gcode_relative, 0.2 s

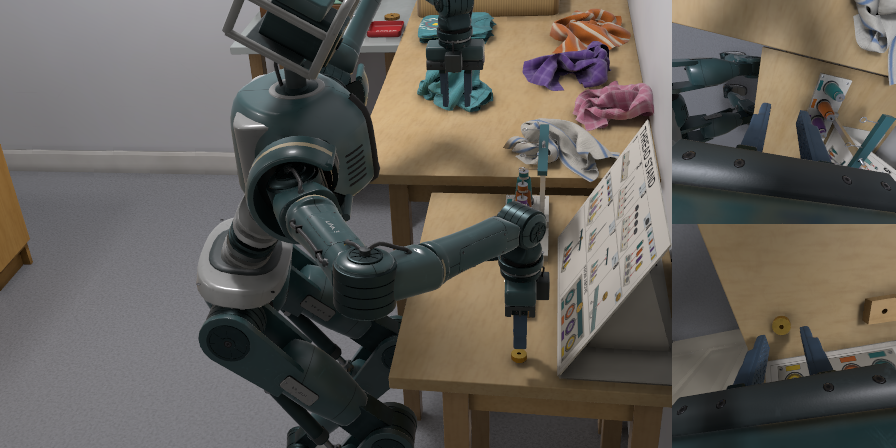R 404 -317 56, 1 0 -100, 9 100 0, 39. L 319 202 247, 0 0 -100, 99 -13 0, 32. Base. Camera 290 -1539 1021, -12 85 -52, 99 8 -9

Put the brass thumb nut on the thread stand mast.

T1 G91 G1 X-1.0 Y-1.6 Z-13.9
T2 G91 G1 X-30.6 Y22.0 Z-4.1
